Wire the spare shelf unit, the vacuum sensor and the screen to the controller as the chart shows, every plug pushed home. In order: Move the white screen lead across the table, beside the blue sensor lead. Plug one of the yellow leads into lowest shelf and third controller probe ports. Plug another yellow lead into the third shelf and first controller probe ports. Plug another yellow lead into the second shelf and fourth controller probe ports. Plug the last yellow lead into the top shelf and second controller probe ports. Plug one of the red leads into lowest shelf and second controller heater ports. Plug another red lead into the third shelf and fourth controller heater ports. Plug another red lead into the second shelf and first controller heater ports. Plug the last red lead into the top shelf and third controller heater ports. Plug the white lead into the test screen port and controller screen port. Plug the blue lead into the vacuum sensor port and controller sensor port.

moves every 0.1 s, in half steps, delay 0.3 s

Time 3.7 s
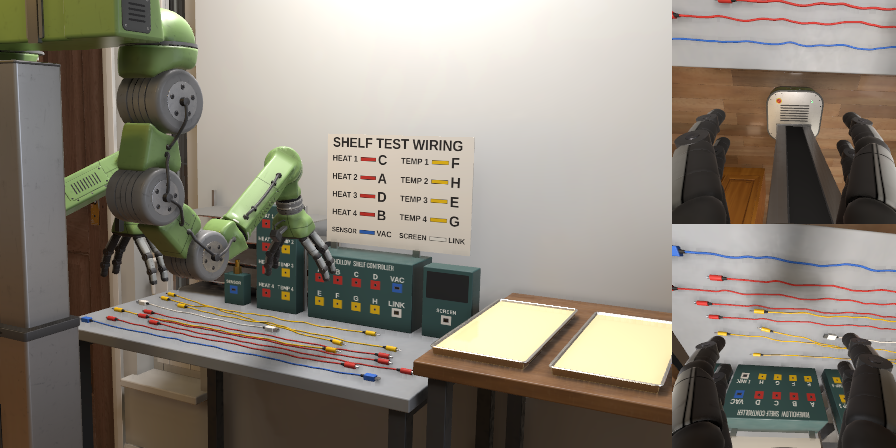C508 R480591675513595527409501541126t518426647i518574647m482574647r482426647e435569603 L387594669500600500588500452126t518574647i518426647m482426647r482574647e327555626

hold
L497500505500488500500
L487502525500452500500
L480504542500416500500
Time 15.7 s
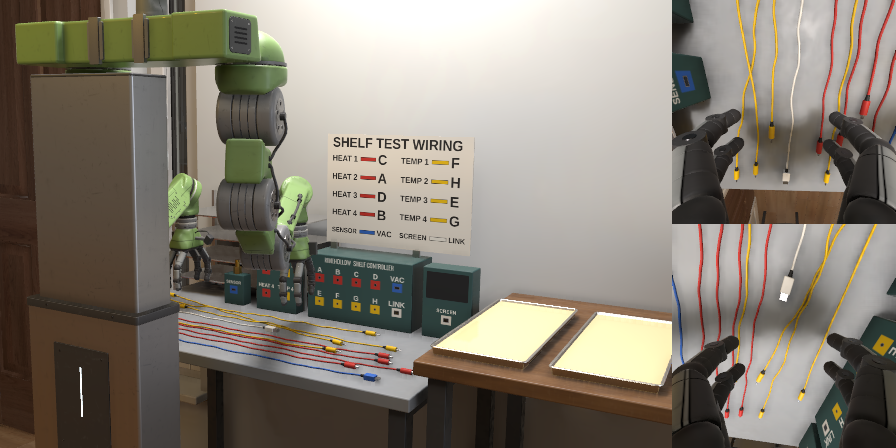C508 R473618712504600498530501595094t518443647i518553647m482553647r482447647e464573638 L397620760502600501449502414094t518557647i518447647m482447647r482553647e380573685

R409550539505522503500t500509500i500487486m500487486r500513486 L448540522t500492500i500512487m500512487r500488487
R424542532505516503500t500509497i500488487m500488487r500512487 L457532516t500492497i500512487m500512487r500488487
R450528519503510502500t500509493i500489492m500489492r500511492 L472520509500500500500t500491493i500511491m500511491r500489491
R475512507503506502500t500509490i500490497m500490497r500510497 L486508502t500491490i500510496m500510496r500490496
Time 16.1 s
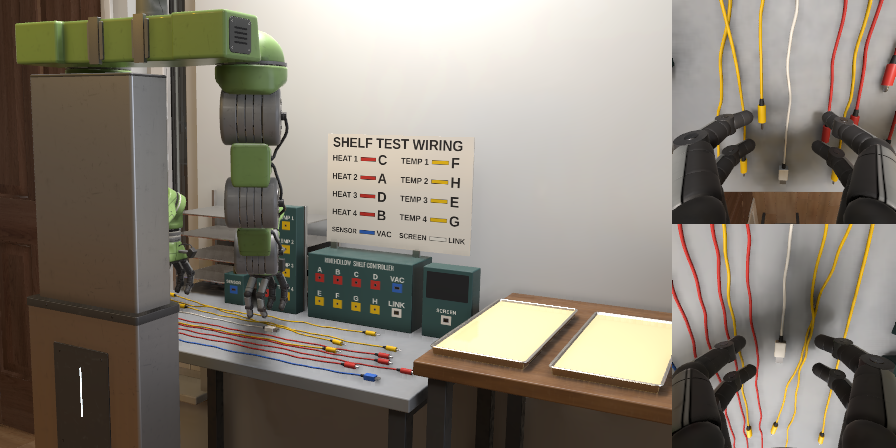C508 R456628720502600498546501589072t518451647i518539642m482539642r482461642e460575643 L386629765501600500448501415073t518549647i518460642m482460642r482540642e378574688

Rt500512487i500494499m500494499r500506499 L496500499t500489487i500508498m500508498r500492498
Rt500510490i500495499m500495499r500505499 L498500499t500489490i500506499m500506499r500494499
R501498498t500508494 Lt500491495
Rt500506499 Lt500494498
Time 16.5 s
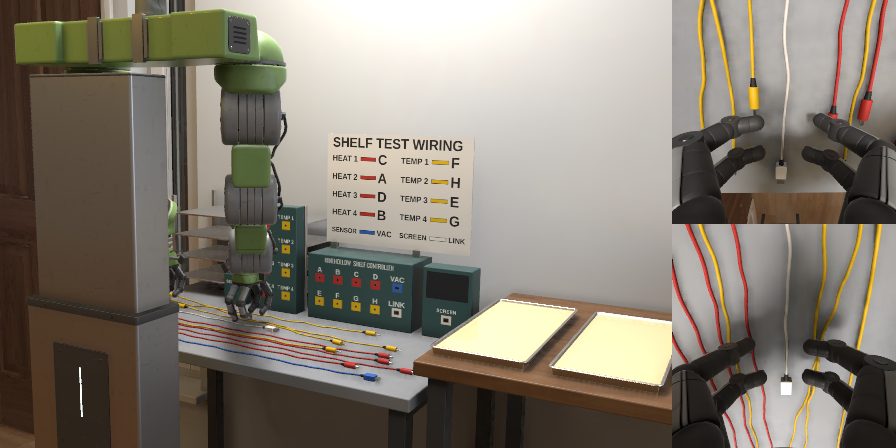C508 R447633724501600500552500585043t518466636i518525631m482525631r482475631e456577647 L380633767501600500447500415044t518535636i518475631m482475631r482525631e376575690

Rt500505500 Lt500495499
Rt500504500 Lt500495499
Lt500497500
hold
